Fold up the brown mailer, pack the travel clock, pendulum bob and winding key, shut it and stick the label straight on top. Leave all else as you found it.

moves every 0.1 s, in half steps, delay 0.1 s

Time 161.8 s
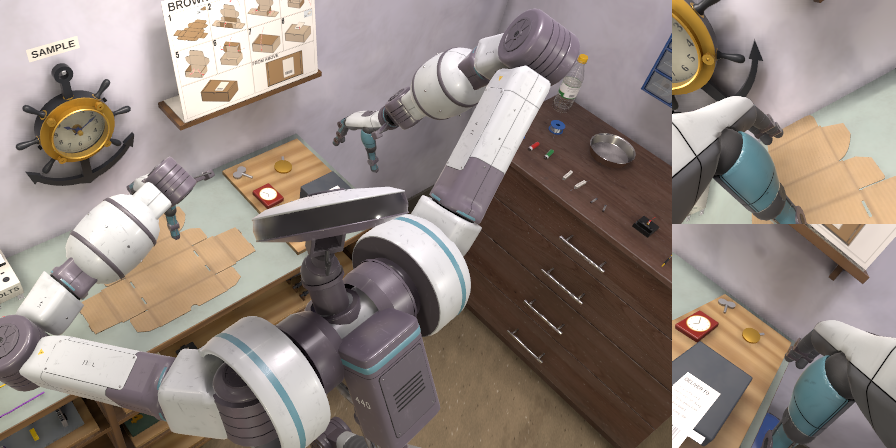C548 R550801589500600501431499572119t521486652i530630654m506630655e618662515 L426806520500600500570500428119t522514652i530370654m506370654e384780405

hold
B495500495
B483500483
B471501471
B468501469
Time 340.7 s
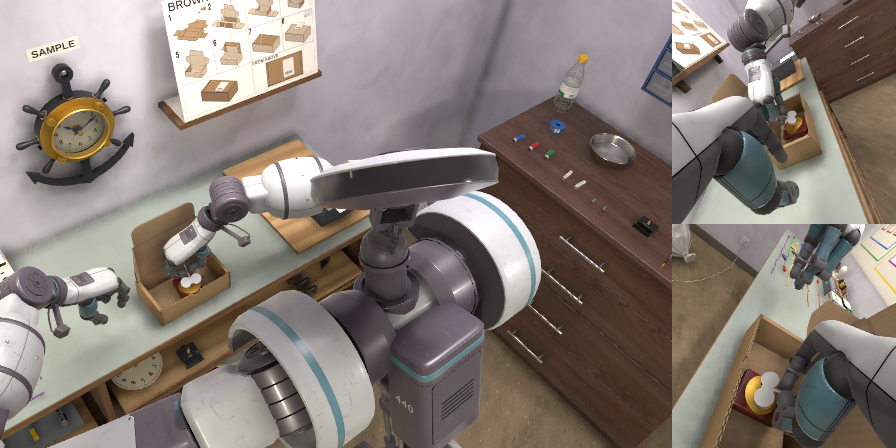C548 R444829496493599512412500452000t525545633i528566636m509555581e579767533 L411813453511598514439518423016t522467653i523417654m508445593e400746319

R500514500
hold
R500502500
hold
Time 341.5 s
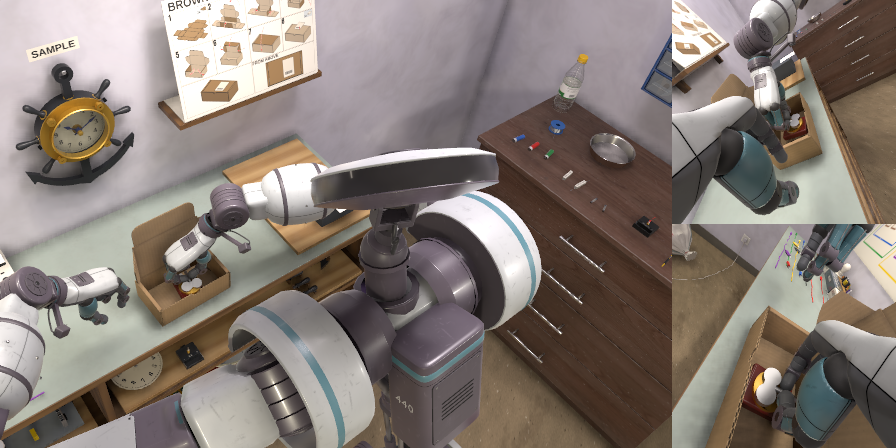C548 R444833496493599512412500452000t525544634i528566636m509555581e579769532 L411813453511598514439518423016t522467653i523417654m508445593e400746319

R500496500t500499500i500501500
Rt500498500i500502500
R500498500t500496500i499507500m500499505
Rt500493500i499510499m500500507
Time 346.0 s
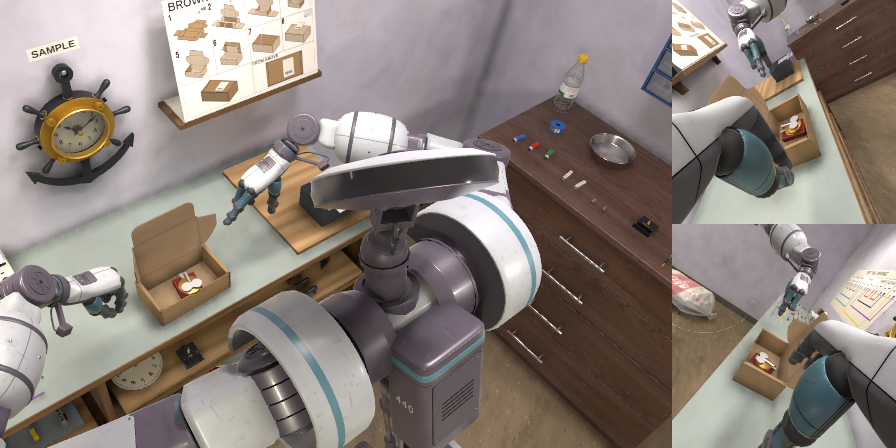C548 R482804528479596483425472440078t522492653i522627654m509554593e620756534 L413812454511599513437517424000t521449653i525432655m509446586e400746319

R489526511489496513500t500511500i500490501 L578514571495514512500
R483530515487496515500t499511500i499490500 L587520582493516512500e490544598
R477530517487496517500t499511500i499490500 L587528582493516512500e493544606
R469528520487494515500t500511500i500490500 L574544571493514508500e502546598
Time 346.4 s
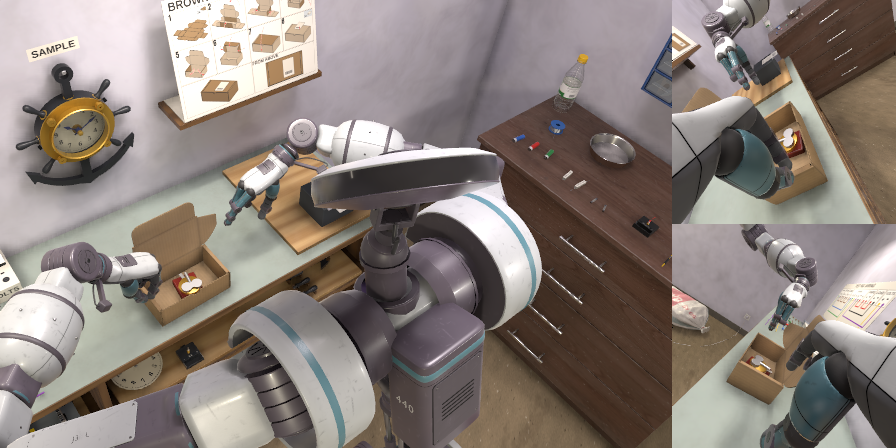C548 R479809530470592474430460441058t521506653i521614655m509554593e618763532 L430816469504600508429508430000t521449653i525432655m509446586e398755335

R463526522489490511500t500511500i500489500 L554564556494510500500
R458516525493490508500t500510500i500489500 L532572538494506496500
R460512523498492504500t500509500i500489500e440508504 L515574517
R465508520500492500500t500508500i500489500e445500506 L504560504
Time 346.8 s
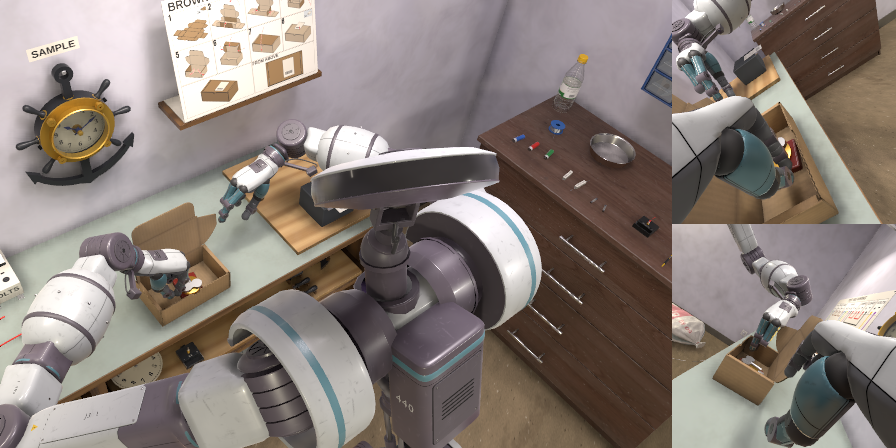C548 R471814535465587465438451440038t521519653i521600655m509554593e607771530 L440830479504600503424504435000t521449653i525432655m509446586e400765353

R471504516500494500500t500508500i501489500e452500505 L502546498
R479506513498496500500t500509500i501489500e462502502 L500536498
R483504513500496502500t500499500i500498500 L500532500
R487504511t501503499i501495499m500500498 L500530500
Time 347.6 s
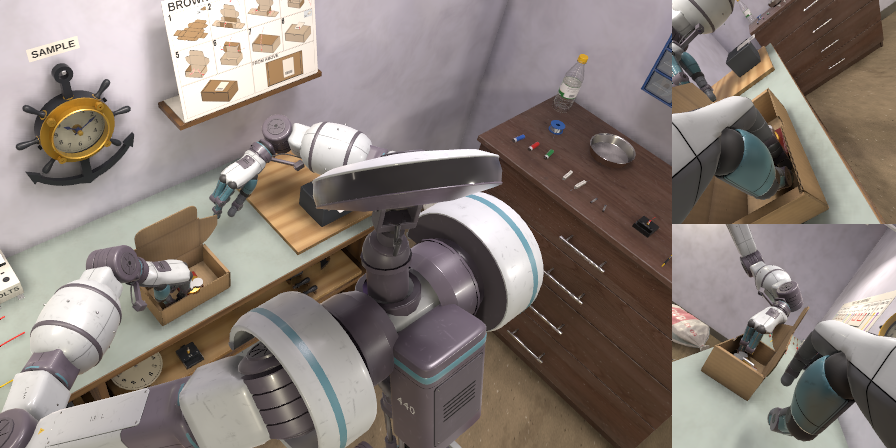C548 R464815538466586463441450437019t522530653i523585655m508554592e594771531 L440838479501600505425504434000t521449653i525433655m509446585e403769353

Rt500505499i501495499m500500498 Li500505498m500499497
Rt500502500i500499500m500500501
R495500508t500502500i500498500m500501500 Li500506498
Rt500498501i500502501m500500501
R495500508t499500500i500501500
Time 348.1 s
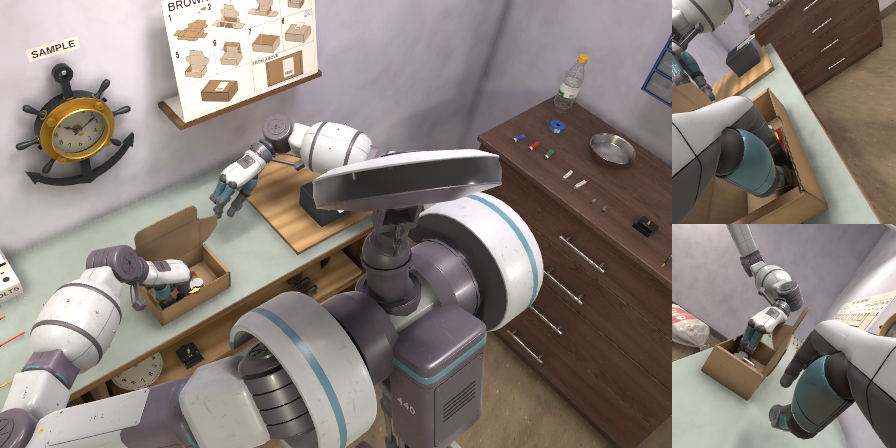C548 R464815539465586463441450437015t522533653i523582655m509554592e594771531 L440838479501600504425504434000t521449653i525433655m509445581e402769354

hold
Rt500501500
hold
L500530502
R496502504 L500534502
hold
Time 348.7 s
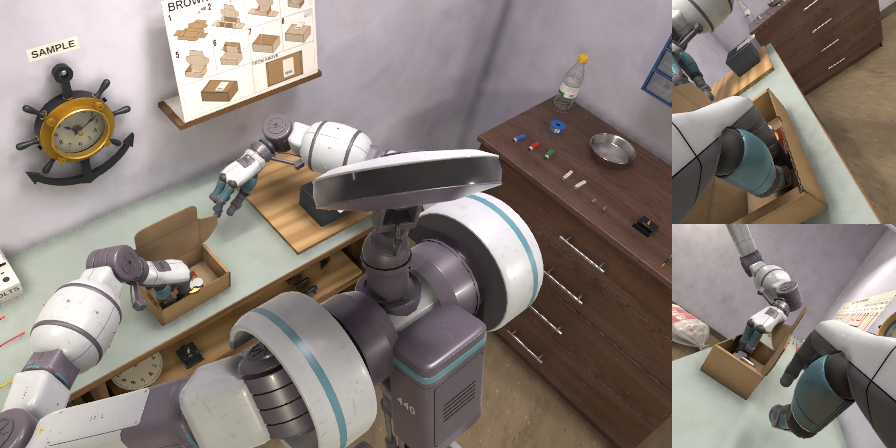C548 R464815539465586463441450437015t521533653i523583655m509554593e594771531 L440838479501600504425504434000t521449653i525433655m509445581e402769354

L500536502
hold
hold
R475502488
R456504471498500498500 L500538500
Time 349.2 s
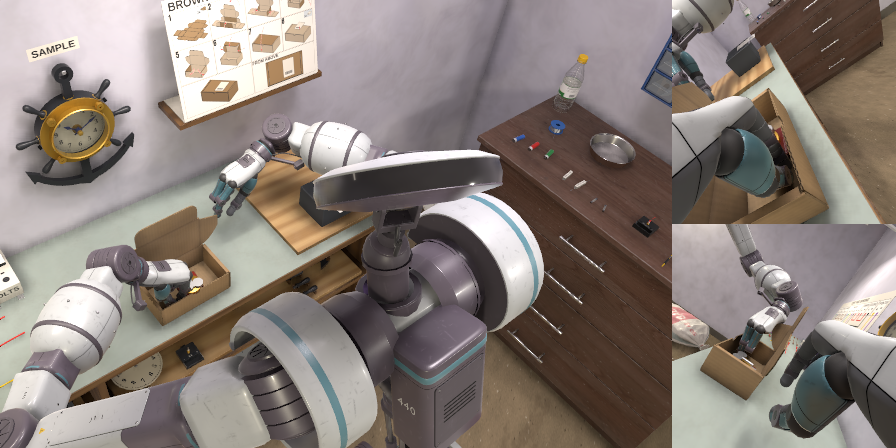C548 R464815539465586463441450437015t521533653i523583655m509554593e594771531 L440838479501600504425504434000t521449653i525433655m509445581e403769354

R459504459496500500500
R479504457496500502500e504510496
R505504456496502504500e530510496
R523504455e551510493
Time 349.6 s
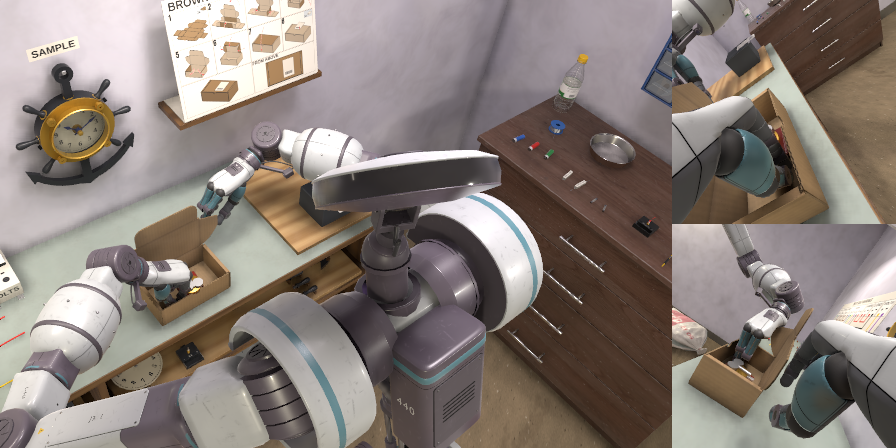C548 R458815529465586462441448438015t521533653i523583655m509554593e590773530 L440838479501600504425503434000t521449653i525433655m509445581e402769354

R523504449498512502500e565510490
R512506441498520500500
R496506436500528500500
R480506437500534500500i499506502
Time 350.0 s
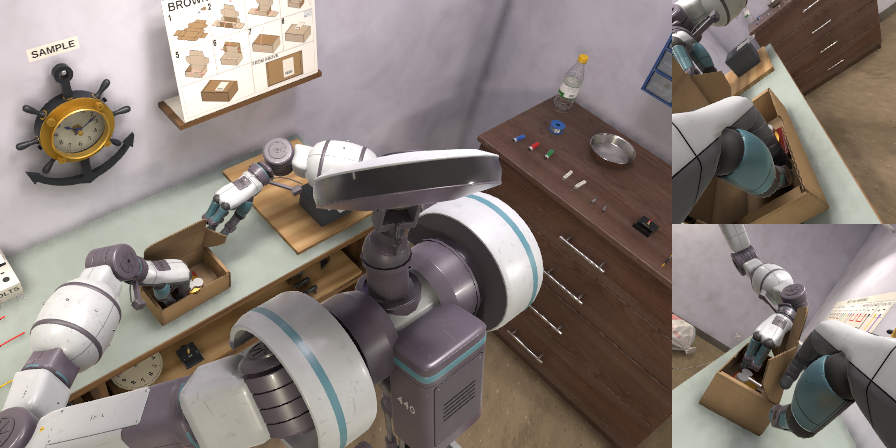C548 R462816519461585465435448445012t521533653i524577653m509554593e603775528 L440838479502600503425504434000t521449653i525433655m509445581e402769354

R467506448500534500500i498510502 L502538500500502496500
R459506457502528498500i498515504
R472504474502512496500i498514502e497482512 Lt502493498
R491506481505496492500i498514501m499501502e489482513 L504540500
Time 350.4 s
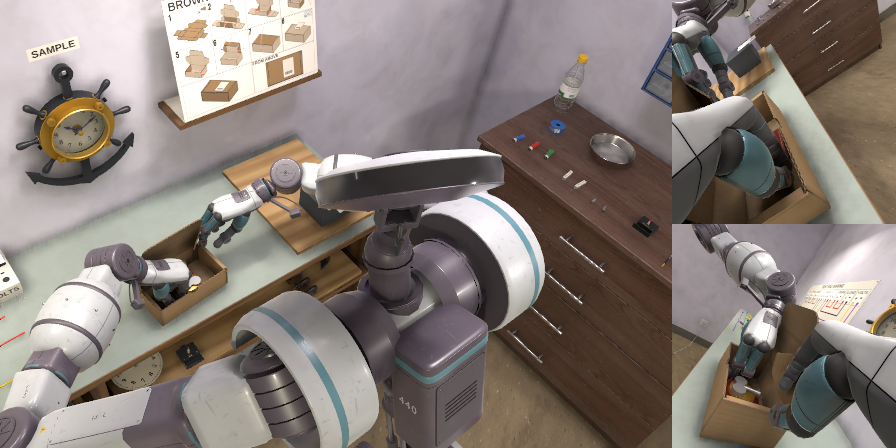C548 R458815512453585475424447462012t522533653i523578655m509553591e611775526 L440837480502600504425505434000t520450653i525434655m509445581e402769354

R519506509507478490500i498514501m499502502e491482513
R540494537509468491500i498512500
R537456549506480494500 L502536498
R523426550502500500500i500497499
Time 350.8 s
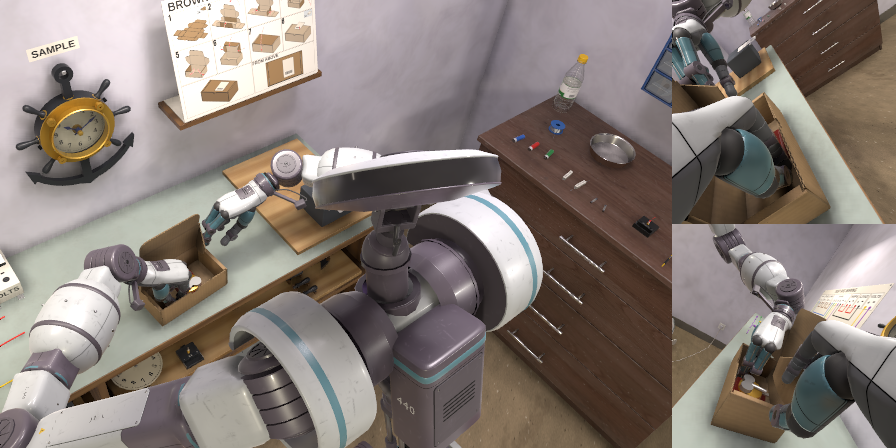C548 R464814515459587471429450451020t522533653i522591656m509555593e611773528 L440838480503600504425505434000t520448653i525433655m509445581e403769354

R502426532495524510500i501493500e542474505 L502536498
R485444519491540519500i501492500m500499500e553492491
R482462507489540521500 L502538498
R482472507491534517500
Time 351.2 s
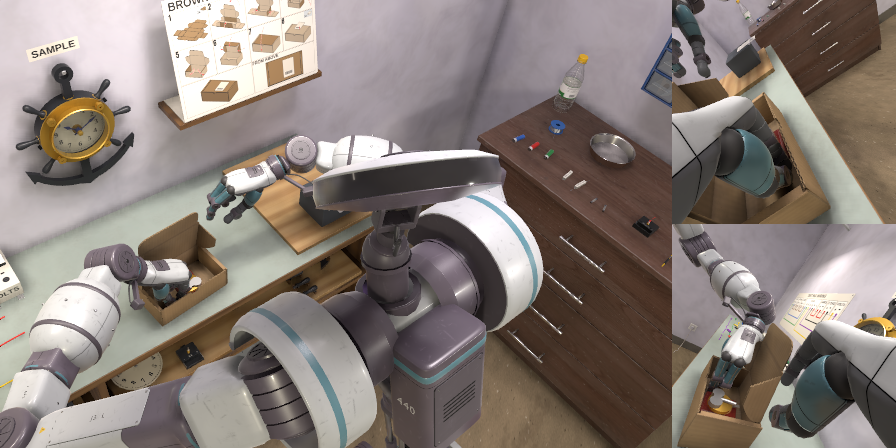C548 R464799521447581477426442467016t521533653i523585655m509555593e620768529 L440838480503600504424505435000t520448653i525433655m509445581e403769354

R488486507493520510500
hold
hold
R496504504
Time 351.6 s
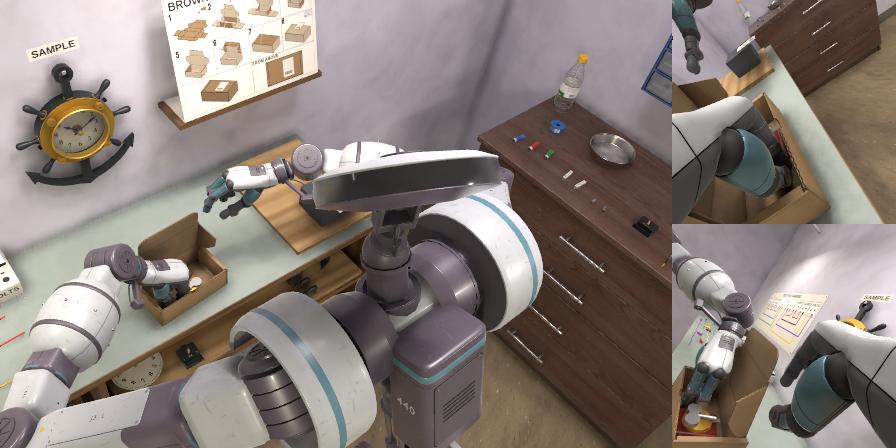C548 R462795521439577481426436478015t521533653i523584655m509554593e624768527 L440838480503600504424504435000t520448653i525433655m509445581e403769354

hold
hold
R496506504
R496508504
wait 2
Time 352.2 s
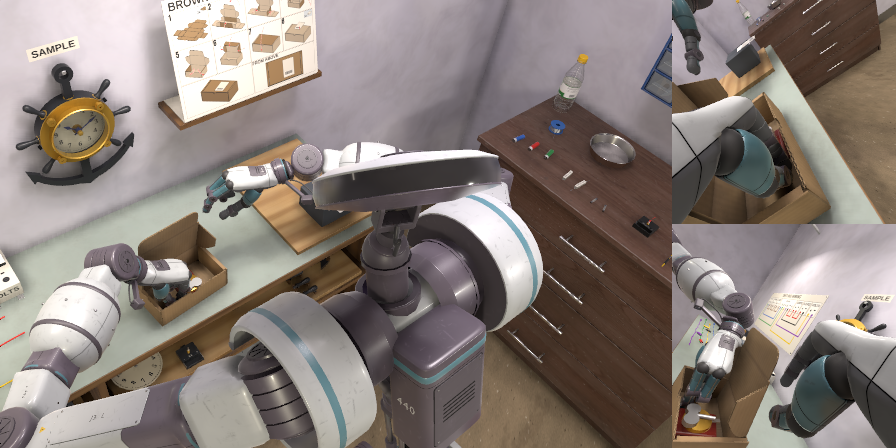C548 R462796521439577481426436478015t521533653i523584655m509554593e624769527 L440838480503600504424504435000t520448653i525433655m509445581e403769354

hold
Rt500497500i500503500 L502526498
Rt500493500i499506499 L502514498
Rt500490500i499509499 L502500498
Rt500489500i499510500 L502482500
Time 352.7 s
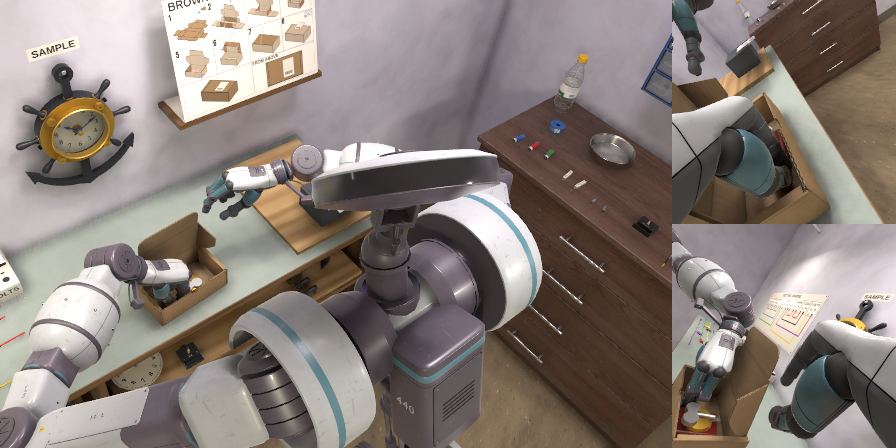C548 R462796521439577481426436478019t521530653i523586655m509554593e624769527 L440838480503600503424504435000t520448653i525433655m509445581e402769354

Rt500493500i499507500 L502454500
L500428500
L500416500500496500500e484462495
L500412502500488498500e482460493
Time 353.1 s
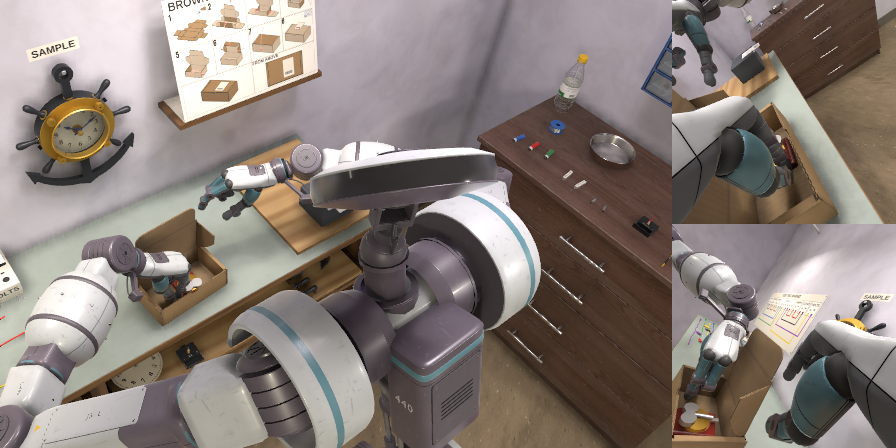C548 R461796522439577481426436478034t521520653i521596655m509554593e624769527 L440829480503600503424505435000t520449653i525433655m509445581e401766354

L497414508500470498500
R500508498500500500500 L497424510500454498500
L497422512502446498500t501497499i500503499m500500501
L497424512502444498500m500501502
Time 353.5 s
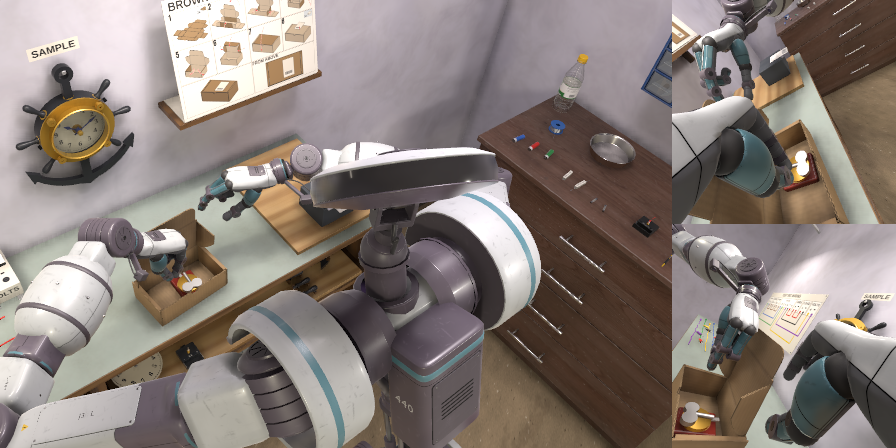C548 R461796522439577481426436478034t521520653i521596655m509554593e624769527 L440810481503600504439505421000t520449653i525433655m509445581e398759350

L497426516502444498500i501503499m500501503
L495430518502444498500
L493438520502444498500t501497499m500500502
L491448521500444500500i500502499
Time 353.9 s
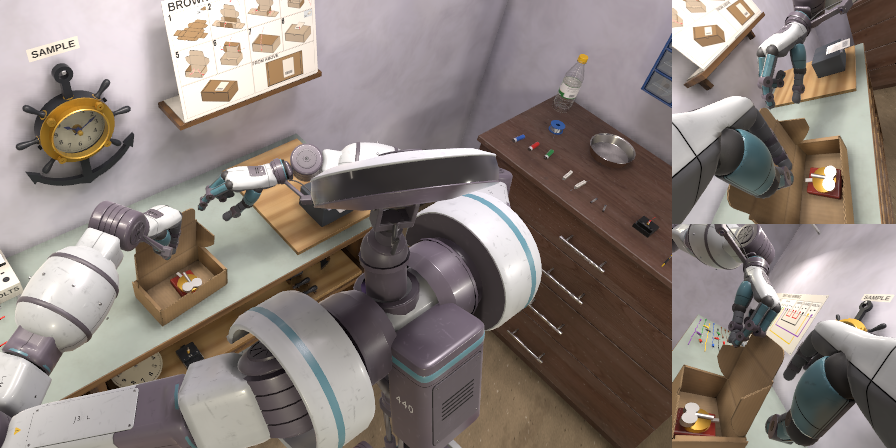C548 R461796521439577481426436478034t521520653i521596655m509554593e624769526 L439794485502600507476507403000t520449653i525433655m509446584e396755349

L490454525500444502500
L488460531500444502500
L488464531500444502500
L488466531500446502500e503506572
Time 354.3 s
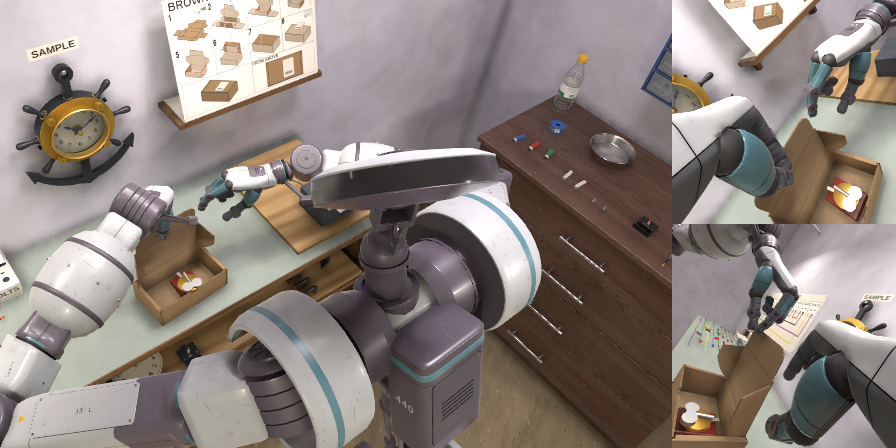C548 R461796521439577481426436478034t521520653i521596655m509554593e624769526 L436783490499600507516508402000t520449653i525433655m509445585e396756357

L490472527500454502500t501498499
L491480521498464502500
L495492512498480502500
hold
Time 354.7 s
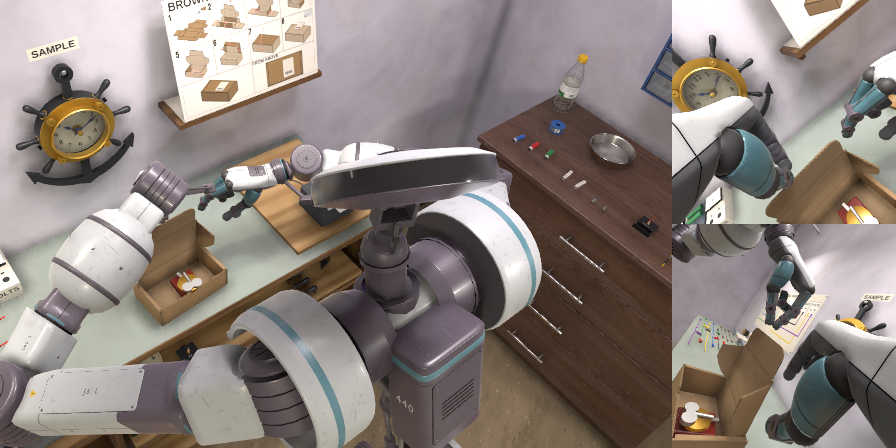C548 R461796522439577481426436478034t521520653i521596655m509554593e624769526 L434776496496600507548508413000t520449653i525433655m509445585e397757370

hold
L500502498500500500500
hold
hold
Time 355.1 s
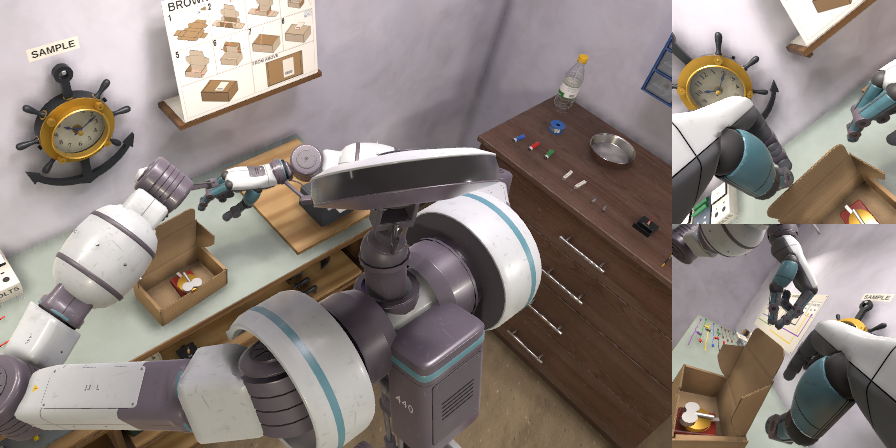C548 R461796521439577481426436478034t521520653i521596655m509554593e624769526 L433776496496600507551508414000t520450653i525433655m509445585e397757372

hold
R502500500 L500504500
R504498496 L500504500
L500504500
hold
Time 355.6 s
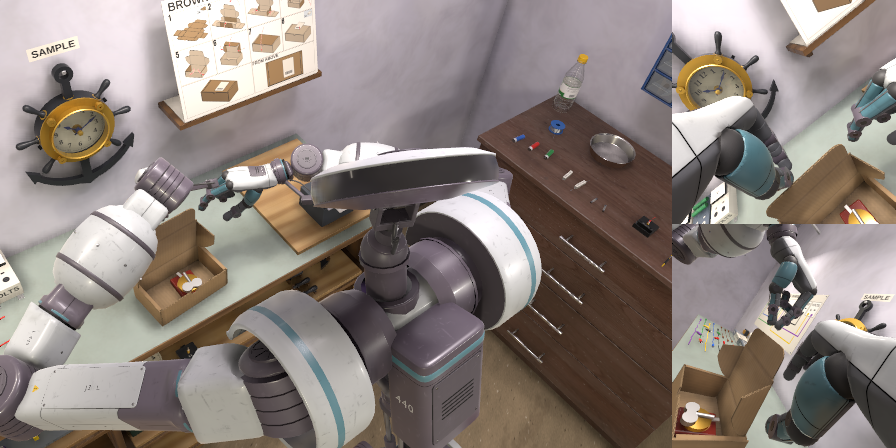C548 R462796521439577481426436478034t521520653i521596655m509554593e625769526 L433776496496600507551508414000t520450653i525433655m509445585e397758372

hold
L500502498
L505514490500496500500
L509524483500494500500
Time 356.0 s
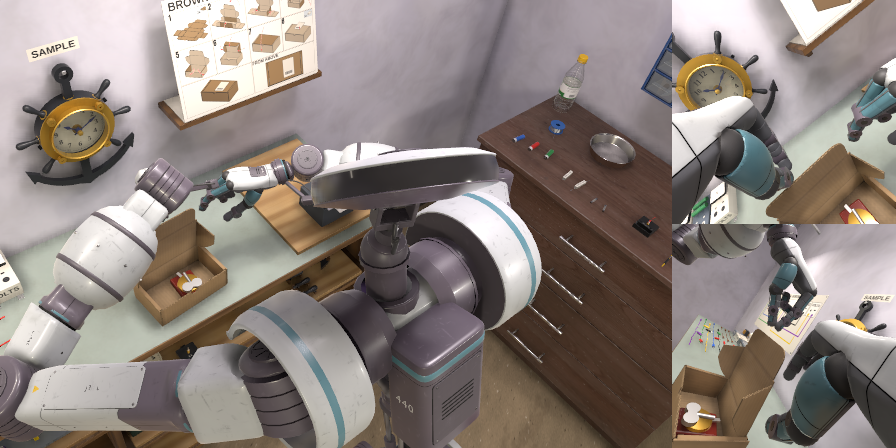C548 R462796521439577481426436478034t521520653i521596655m509554593e625769526 L433777496496600507551508414000t520449653i525433655m509445585e397758372

L507528486500494500500
L500524496
L500522502500500500500
L500516502
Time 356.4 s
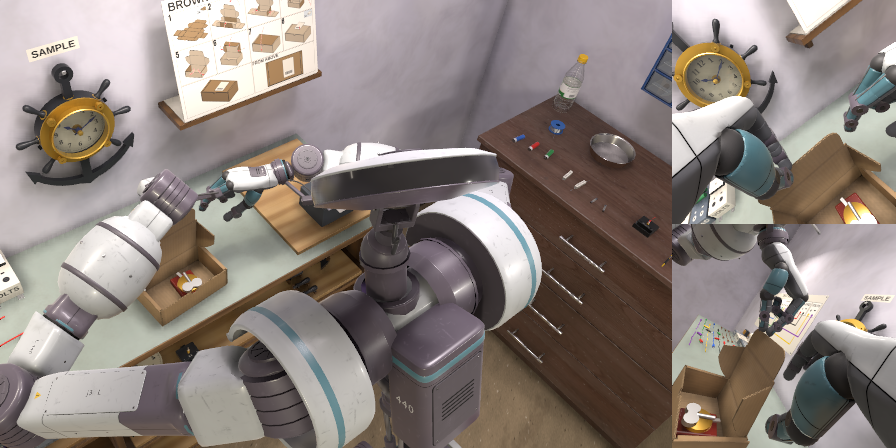C548 R462796521439577481426436478034t521520653i521596655m509554593e625769526 L434782494495600507554508416000t520450653i525433654m509445585e398760370

L500514500i501501500
hold
Lt501497499
Li500499500
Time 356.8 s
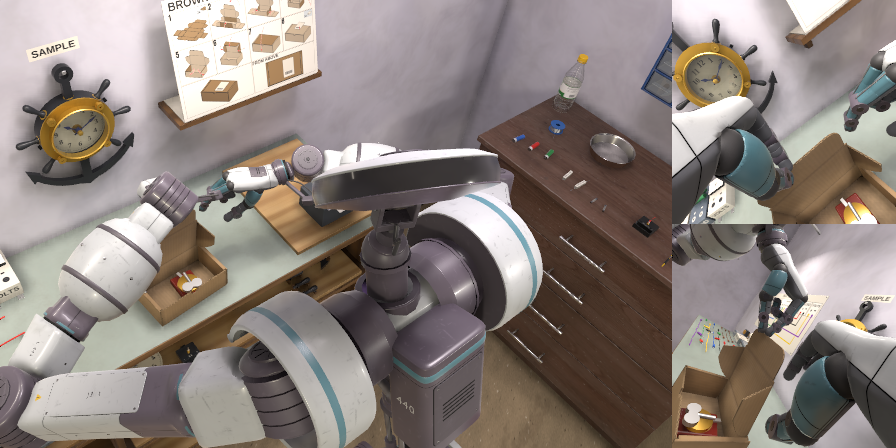C548 R462796521439577481426436478034t521520653i521596655m509554593e625769526 L434782494495600507554509416000t521451653i526435654m509445585e399761369

L502512500500500500500t501497499
L513514489508500505500
L526516474513500509500i500499501e504512462
L534522466515500511500t500498499e505516458
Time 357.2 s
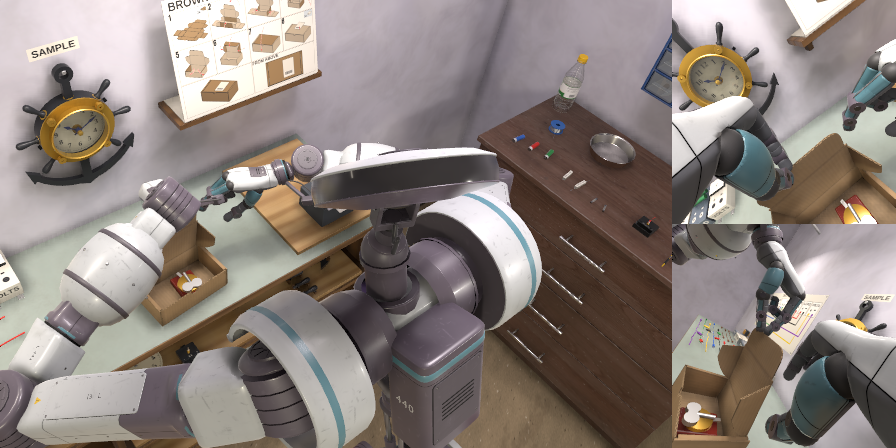C548 R462796521439577481426436478034t521520653i521596655m509554593e625769526 L436782492493599512554514417000t521451653i526435654m509445585e399762367

L534526466513500509500
L532528470513500509500
L526530476517500513500
L522532477523500516500i500498500
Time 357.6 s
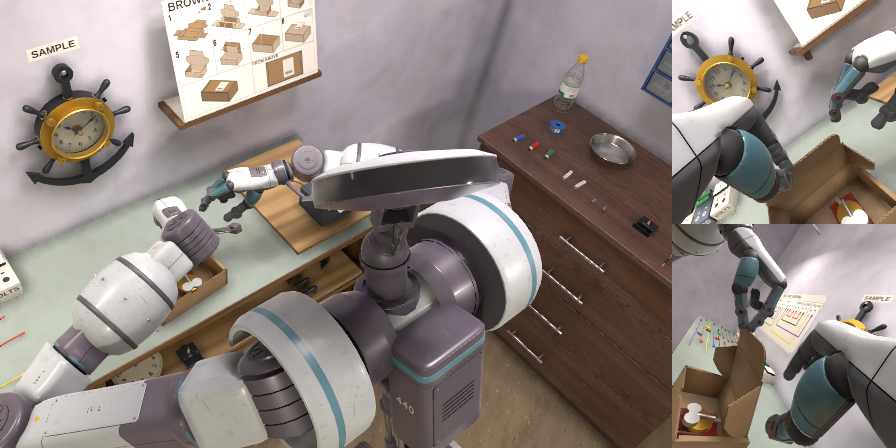C548 R462796521439577481426436478034t521520653i521596655m509554593e625769526 L443785485485596523552528419000t520452653i526435654m509445585e400765359

L522536477525500516500
L517540481525500518500
L515544483525500518500
L513544487525500518500t501498499e527530452
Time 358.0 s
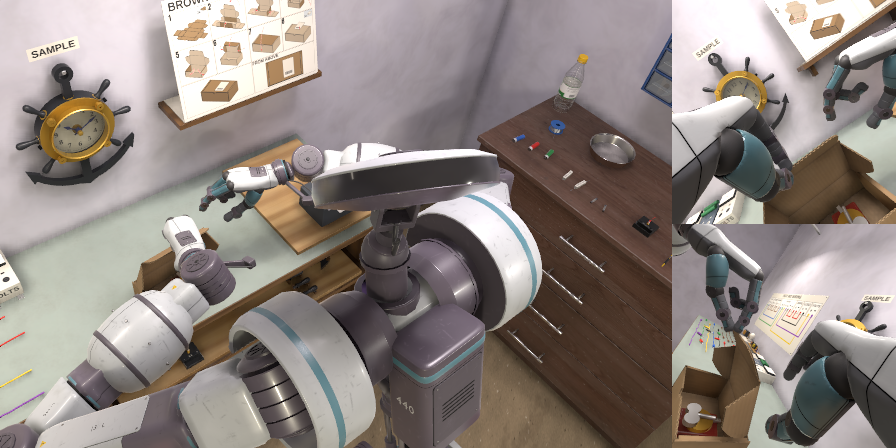C548 R462796521439577481426436478034t521520653i521596655m509554593e625769526 L447790481474587541547549427000t520451652i526434654m509445585e404772348

L509544489523500516500
L505544492523500516500
L503546492523500516500i500501500
L498546494523500516500t501496499i501504499m500500499
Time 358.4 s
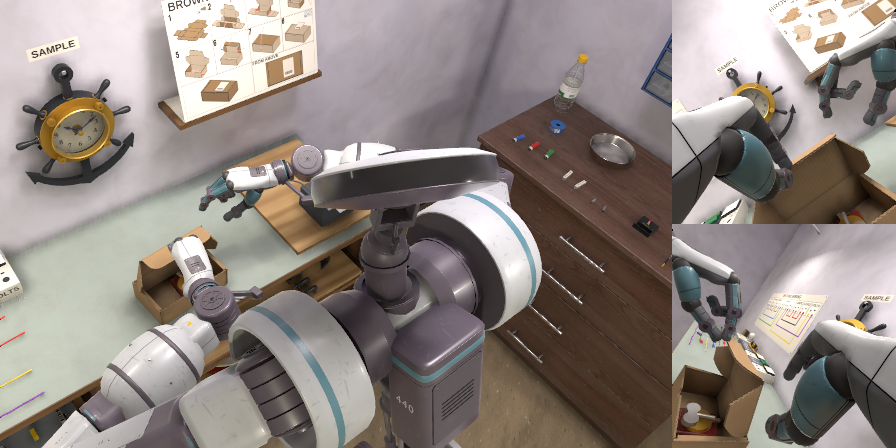C548 R462796521439577481426436478034t521520653i521596655m509554593e625769526 L448797479465575555541566437000t521450652i526433655m509445585e410778338

L494544498521500515500t501495499m500500498
L492544503517500513500m500500497
L489542509515500511500t501499500i500501500m500500499e514516495
L485538513511500509500t500499500m500500501
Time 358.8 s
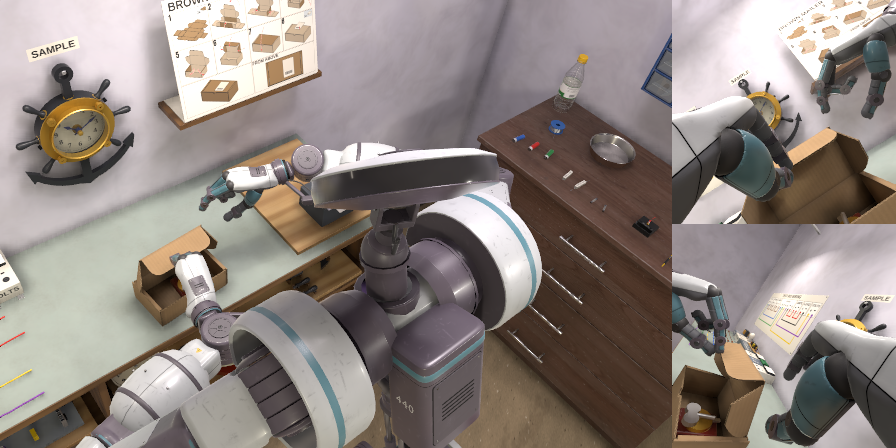C548 R462796521439577481426436478034t521520653i521596655m509554593e625769526 L447805479458563566534578447000t521449652i526433655m509445583e416783332

L487528513508500505500m500500502
L500500500498500498500t501497500i500504499
L511466487489500491500t501496499i500505498m500500499
R500500500 L511434483477502486500t501496499m500500498e468460504
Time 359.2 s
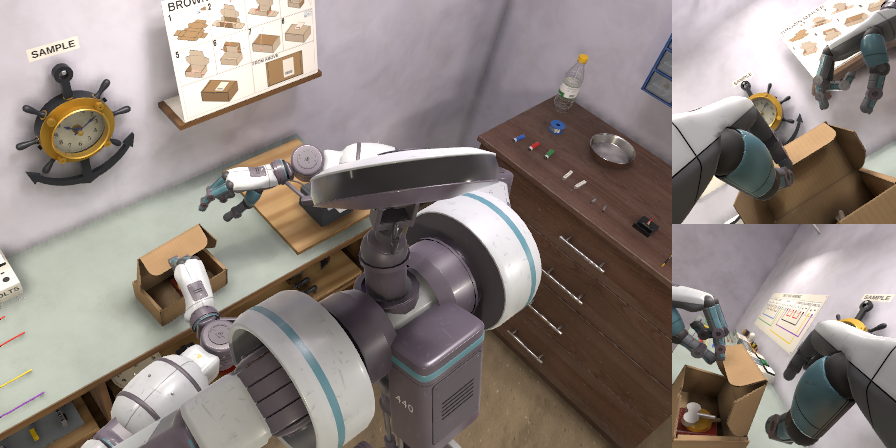C548 R462796521439577481426436478034t521520653i521596655m509554593e625769526 L446807480457560567532580449000t521449652i526432655m509445584e417785332

L505420484471506482500t501499499i500502499m500500499e451440511
L499422490471508482500m500500501e451436515
L496440494477508486500e463446514
L498464498487504491500m500500502
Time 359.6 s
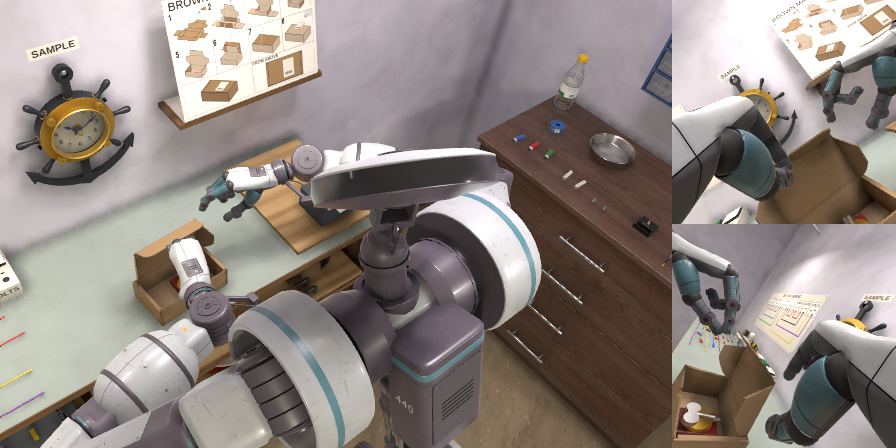C548 R462796521439577481426436478034t521520653i521596655m509554593e625769526 L447792477467576556538565434000t521449652i526433655m509445583e409775334

L500488498
hold
Lt500503501i500499501m500500508
Lt500502501i500501501
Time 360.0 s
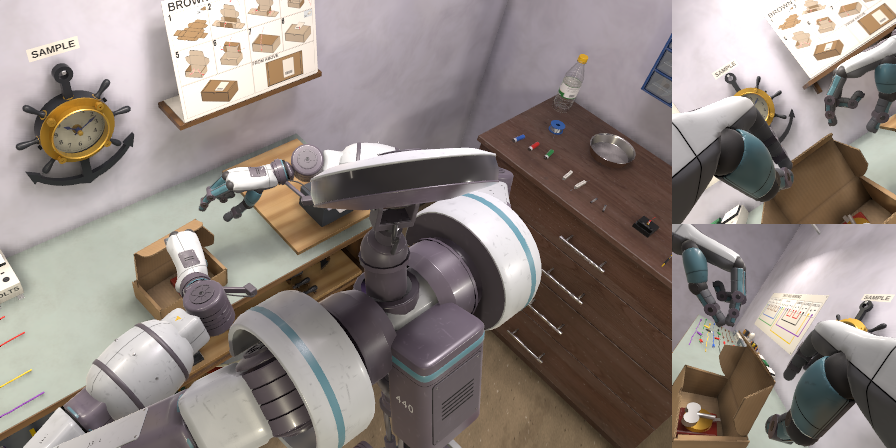C548 R462796521439577481426436478034t521520653i521596655m509554593e625769526 L447789476470579553539561431000t521450652i526433655m509446585e406771335

Lt500501501
Lt500499501
L500500500t501501500i500503499
Lt501497499i501507498m500500498
Lt501495498i501508498m500501496
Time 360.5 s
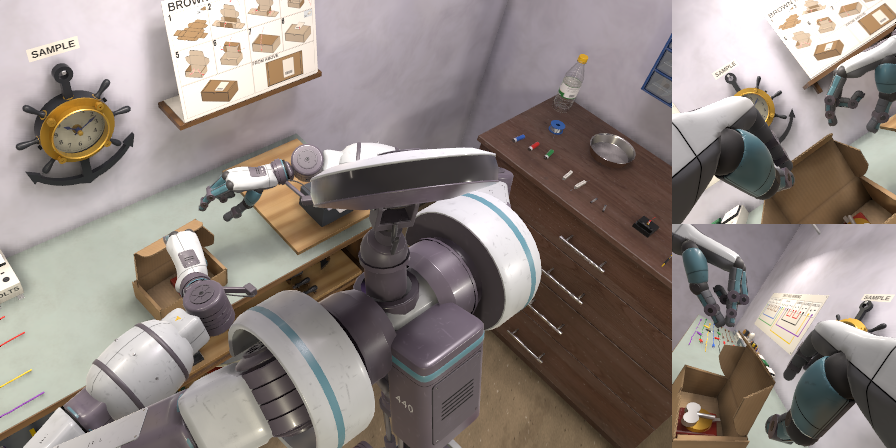C548 R462796521439577481426436478034t521520653i521596655m509554593e625769526 L447789476470579553539561431000t521451653i525433656m509446593e406771335

Lt500497499i500504499
Lm500500496
R496500498 L486500493500510500500t500500499i499499500m500500498
R490502495 L463502478500524500500t500512501i498486502m500500501
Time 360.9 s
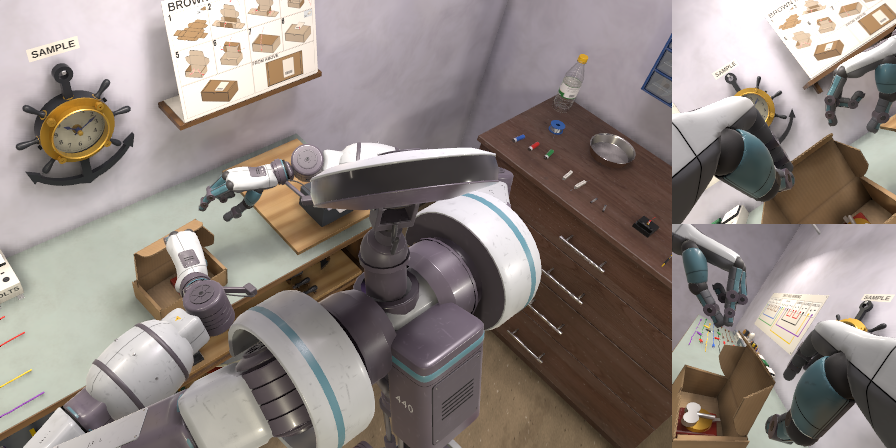C548 R462796521439577481426436478034t521520653i521596655m509554593e625769526 L447789476470579553539561431000t521452653i525436655m509446588e406771335

R484500493500498500500 L442504462500538500500t500525501i497475502m500500505
R483500489 L435506454500544500500t501526500i497470501
R481500491502498500500 L431506453502546498500i498477498
R481504491 L428508465502550498500m500500501
